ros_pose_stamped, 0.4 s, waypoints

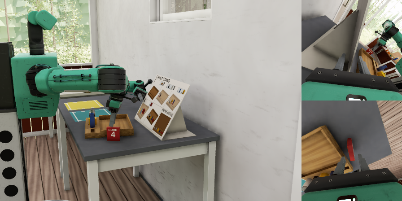R 393 -180 95, -20 6 -98, -33 -94 1, 41. L 656 161 117, -8 -96 -27, -86 -7 50, 40. Base. Camera 155 -1697 546, 27 94 -22, 96 -28 -1
right_pose: {position: {x: 0.3926, y: -0.1803, z: 0.0946}, orientation: {x: -0.980, y: 0.166, z: 0.105, w: 0.014}}
right_gripper: {position: 0.0411}
left_pose: {position: {x: 0.6557, y: 0.1606, z: 0.1166}, orientation: {x: 0.677, y: -0.419, z: 0.274, w: 0.539}}
left_gripper: {position: 0.0399}
base: {forward: 0.0000, left: 0.0000, turn_left: 0.000}

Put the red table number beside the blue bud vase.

right_pose: {position: {x: 0.3926, y: -0.1794, z: 0.0446}, orientation: {x: -0.977, y: 0.183, z: 0.105, w: 0.016}}
left_pose: {position: {x: 0.6564, y: 0.1598, z: 0.1168}, orientation: {x: 0.677, y: -0.419, z: 0.274, w: 0.539}}
base: {forward: 0.0001, left: 0.0000, turn_left: 0.000}
